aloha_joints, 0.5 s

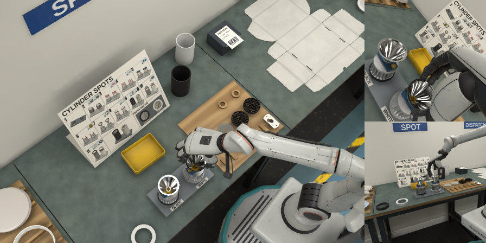R joints -21 -19 121 -11 46 -13, 489 191 145, 1 1 -100, 93 37 1, 70, tips 21 19 177, 34 111 178, 8 110 178, -15 61 80, -31 59 72. Torso joints 325. Base. Camera 214 678 1566, 26 -36 -89, -76 -65 4
[-0.367, -0.328, 2.118, -0.192, 0.807, -0.229, 0.52, 0.021, 0.019, 0.177, 0.034, 0.111, 0.178, 0.008, 0.110, 0.178, -0.015, 0.061, 0.080, -0.031, 0.059, 0.072, 0.325, 0.000, 0.000, 0.000]

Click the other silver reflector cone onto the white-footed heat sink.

[-0.370, -0.328, 2.115, -0.194, 0.813, -0.229, 0.41, 0.021, 0.027, 0.176, 0.034, 0.106, 0.178, 0.009, 0.106, 0.177, -0.014, 0.061, 0.079, -0.030, 0.059, 0.073, 0.325, 0.000, 0.000, 0.000]
